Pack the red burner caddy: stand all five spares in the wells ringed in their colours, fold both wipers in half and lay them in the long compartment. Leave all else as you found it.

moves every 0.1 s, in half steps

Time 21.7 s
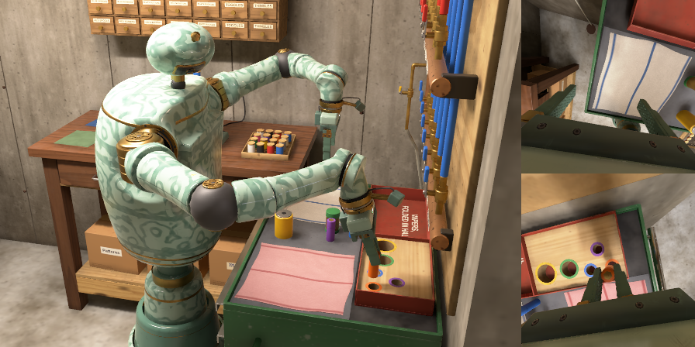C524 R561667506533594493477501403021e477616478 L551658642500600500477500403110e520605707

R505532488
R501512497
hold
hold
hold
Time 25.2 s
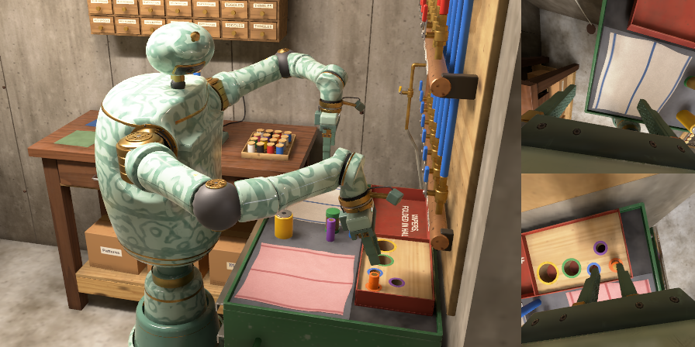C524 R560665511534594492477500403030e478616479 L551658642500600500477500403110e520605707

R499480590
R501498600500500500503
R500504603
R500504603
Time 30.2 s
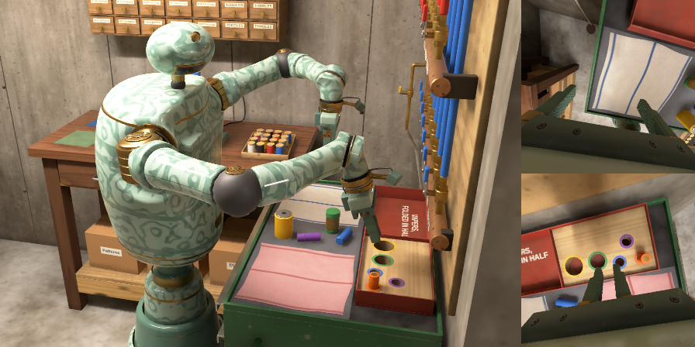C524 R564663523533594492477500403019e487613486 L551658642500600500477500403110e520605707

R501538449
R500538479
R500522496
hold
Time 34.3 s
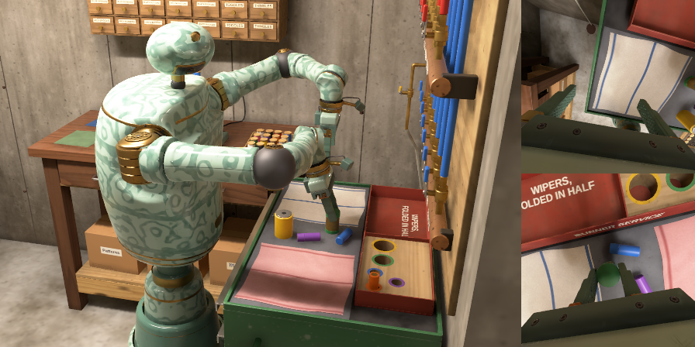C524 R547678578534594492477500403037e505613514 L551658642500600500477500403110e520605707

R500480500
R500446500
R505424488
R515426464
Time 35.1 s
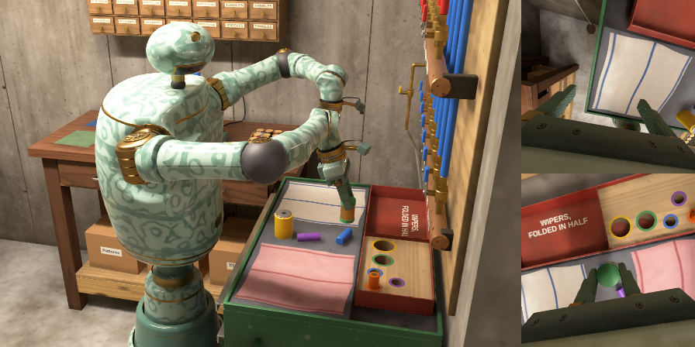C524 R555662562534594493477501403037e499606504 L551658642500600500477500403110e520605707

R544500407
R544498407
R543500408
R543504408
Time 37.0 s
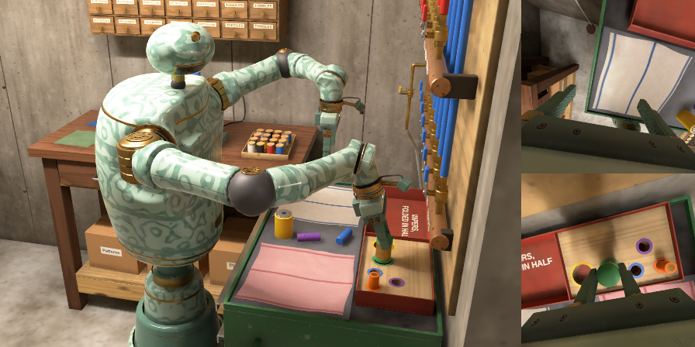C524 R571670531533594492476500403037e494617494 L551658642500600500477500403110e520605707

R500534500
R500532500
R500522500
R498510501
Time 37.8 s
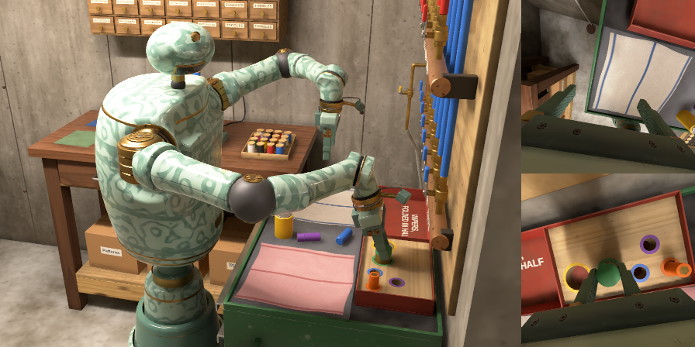C524 R571677531533594492476500403040e494621494 L551658642500600500477500403110e520605707

hold
hold
hold
R498478501
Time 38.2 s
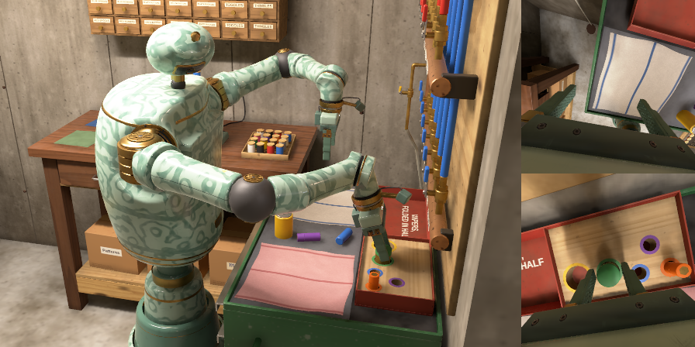C524 R571677531533594492476500403046e494621494 L551658642500600500477500403110e520605707

R498442501
R483424511500500500503
R457434530
R436460549
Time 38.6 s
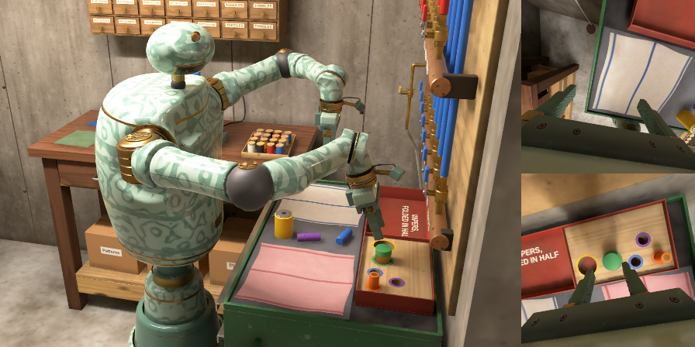C524 R566663536534594492476500403049e493614493 L551658642500600500477500403110e520605707

R421484560
R413500566500500500504
R412504567
R412504567501500502503
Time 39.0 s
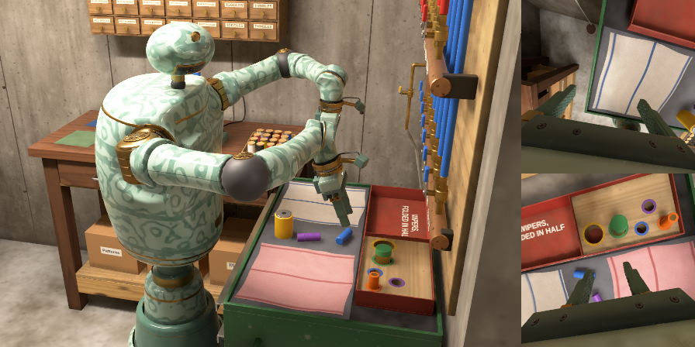C524 R548663549534594492476500403056e491608491 L551658642500600500477500403110e520605707

R410504568
R412506567
R412506567e518478529
R412504567501500502505
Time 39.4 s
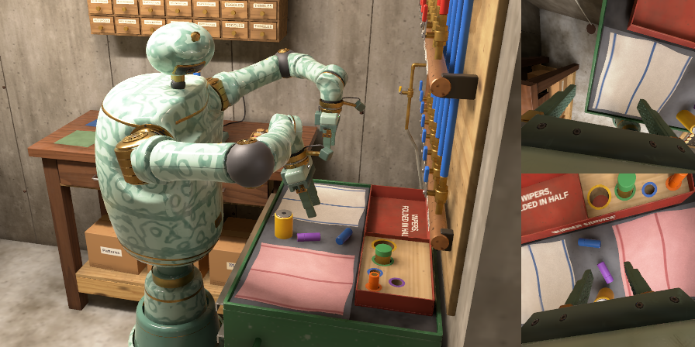C524 R529664562534594492476500403061e493603496 L551658642500600500477500403110e520605707

R414502568
R425504558
R442504544
R463502528
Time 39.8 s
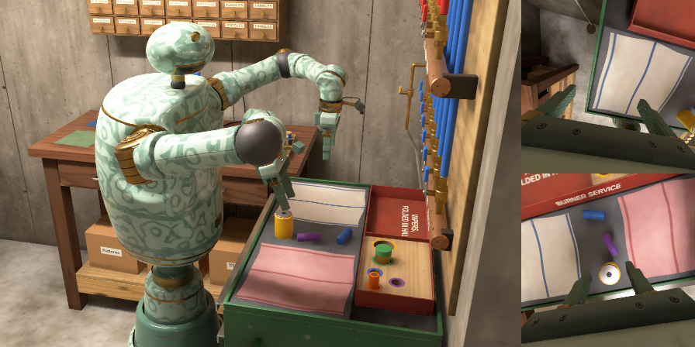C524 R515664572534594492476500403061e497596505 L551658642500600500477500403110e520605707

R482500512
R495500503
hold
hold
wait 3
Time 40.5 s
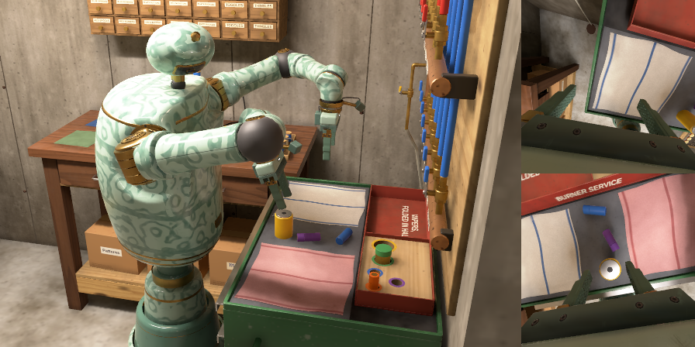C524 R514664573533594492476500403061e498595507 L551658642500600500477500403110e520605707

R500526500
R500554500
R499560498
R499548498499500498497
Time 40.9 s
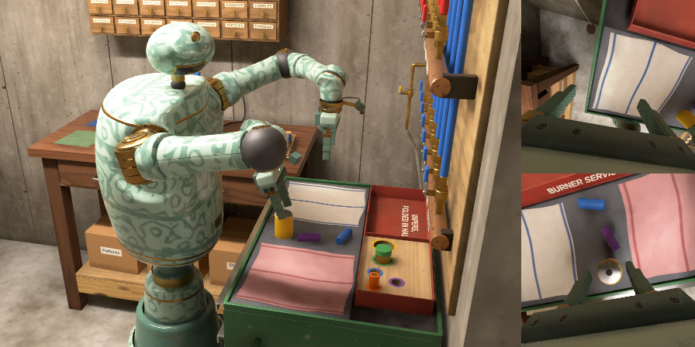C524 R514673573533594492476500403061e500601508 L551658642500600500477500403110e520605707

R497528499
R498512501500500500500
hold
hold
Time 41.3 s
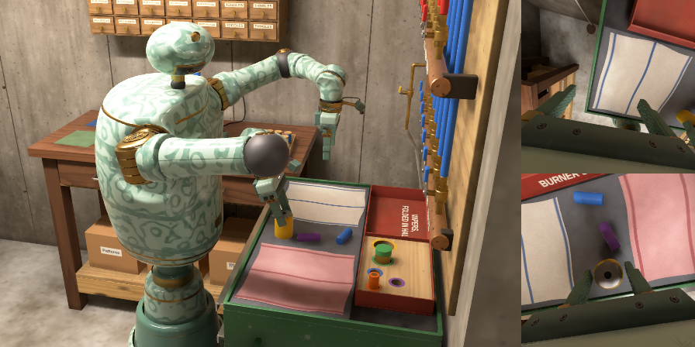C524 R514677573533594492476500403058e501604509 L551658642500600500477500403110e520605707

R497498499500500500487
hold
R500494500
R500462500
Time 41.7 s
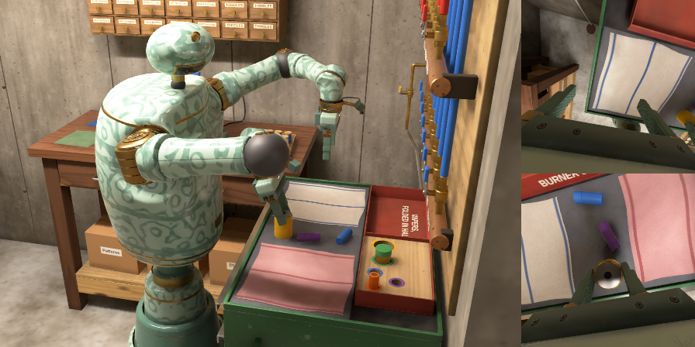C524 R514677573533594492476500403047e501604508 L551658642500600500477500403110e520605707

R503428498e482452492
R524422489e477460479
R551438476
R578464464
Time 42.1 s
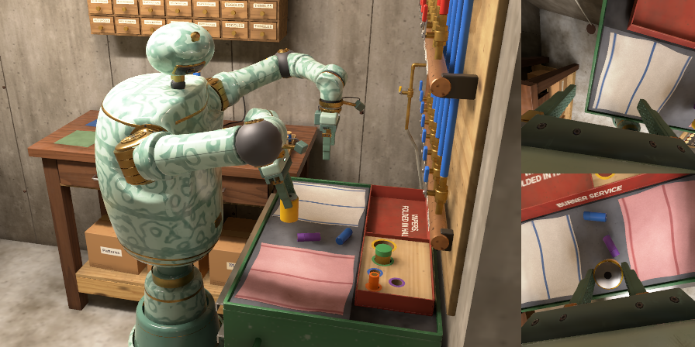C524 R519662571533594492476500403047e497596504 L551658642501600500477500403110e520605707

R591486459
R597498456
R597500456e498538480
R598500455e503540489
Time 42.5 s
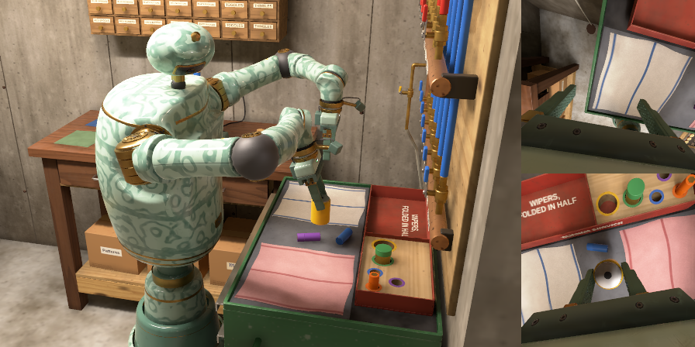C524 R539661562533594492476500403047e495602499 L551658642500600500477500403110e520605707

R597500453
R598498455
R597500456
R598502457
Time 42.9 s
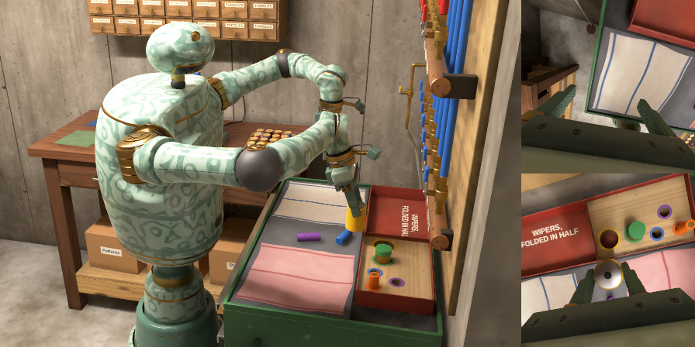C524 R560661553533594492476500403047e497608500 L551658642500600500477500403110e520605707

R591508459
R564526471
R533544486
R513534495
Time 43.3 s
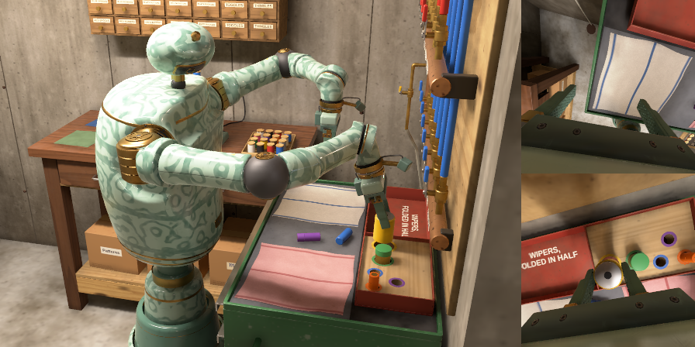C524 R574666547533594492476500403047e501614505 L551658642500600500477500403110e520605707

hold
hold
hold
hold
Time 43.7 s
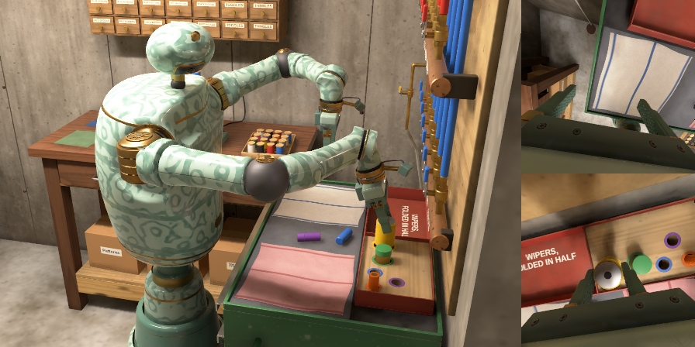C524 R575668547533594492476500403047e501616505 L551658642500600500477500403110e520605707

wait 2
R499502503
R499504503
R498510501
R497516499
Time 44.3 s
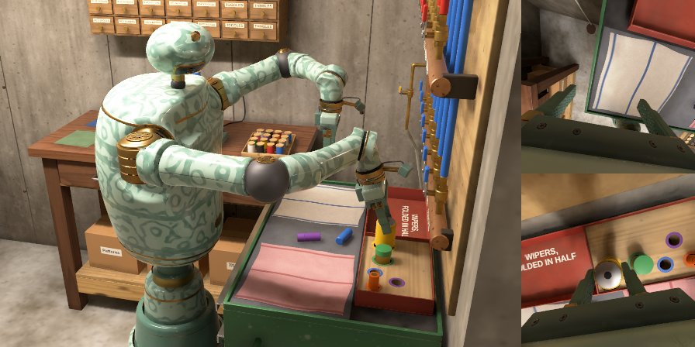C524 R575669547534594492476500403047e501616505 L551658642500600500477500403110e520605707

R497526499
R500532500
R500530500
R498520501
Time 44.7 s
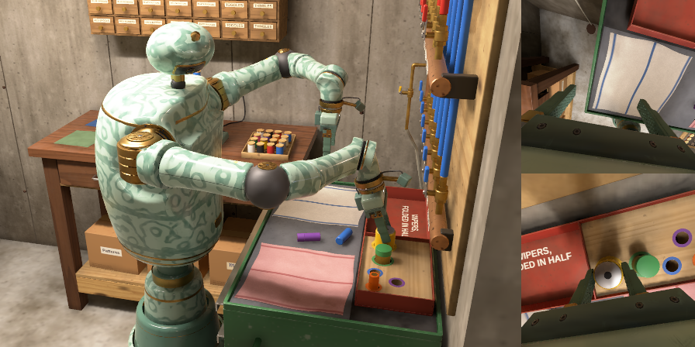C524 R575675547533594492476500403047e501620505 L551658642500600500477500403110e520605707

R498510501
hold
hold
hold
R498498501500500500509
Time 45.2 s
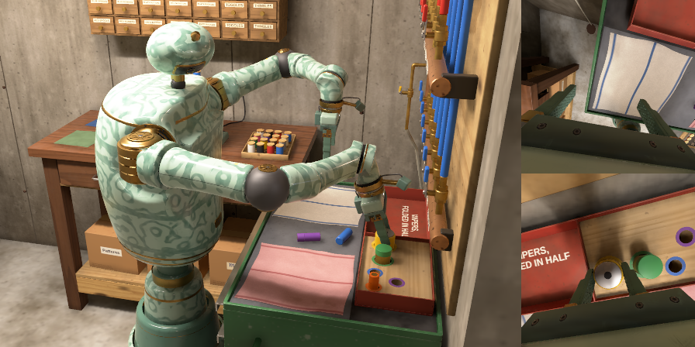C524 R575677547533594492476500403047e501621505 L551658642500600500477500403110e520605707

hold
hold
hold
R500480500
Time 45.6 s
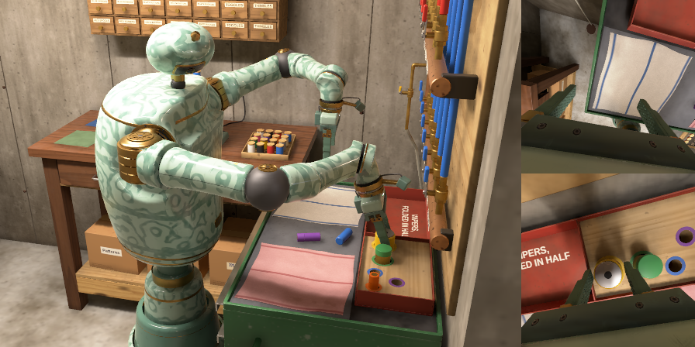C524 R575677547533594492476500403056e501621505 L551658642500600500477500403110e520605707

R499448498
R485432506500496496500
R460440515499490489500
R438466525498486485500
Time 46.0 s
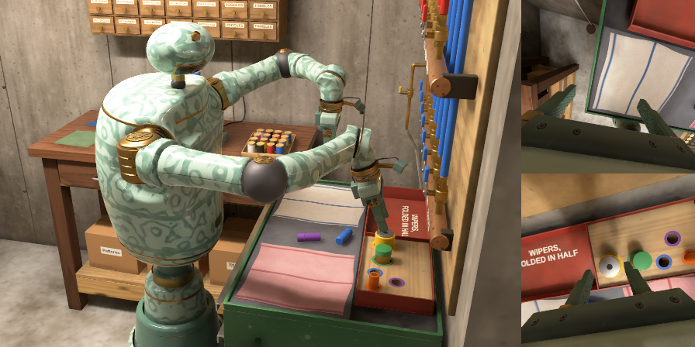C524 R572665549537593493480501402056e499614502 L551658642500600500477500403110e520605707

R422492532499486482500
R412508535499486482500
R410510536500486484500
R408510537499488487497
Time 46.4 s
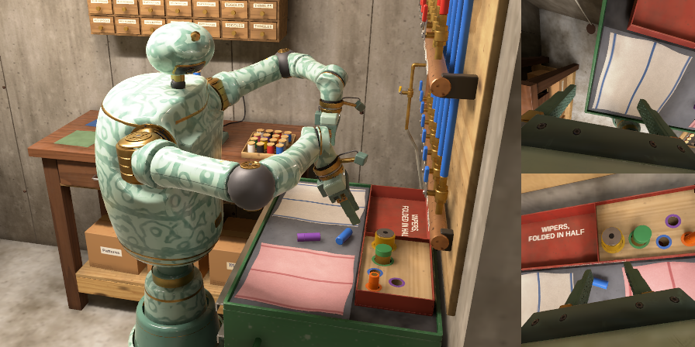C524 R554665555550587497490502401056e493614493 L551658642500600500477500403110e520605707

R408514537499488487500
R410520536498488485490
R411526533497486483500
R421530530496486484492
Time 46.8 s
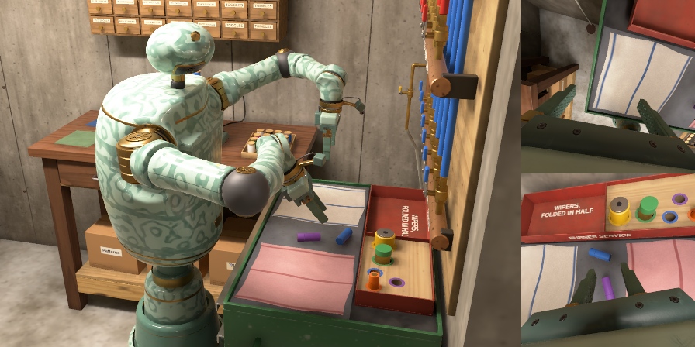C524 R535669562560580501499502400044e491616490 L551658642500600500477500403110e520605707

R435528527497488486500
R456520520499492489500
hold
R494502501
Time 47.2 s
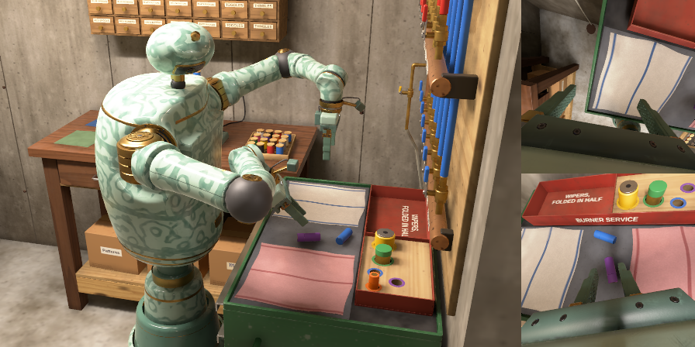C524 R526673566566575504505500400036e492620492 L551658642500600500477500403110e520605707

hold
hold
hold
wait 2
R503530501
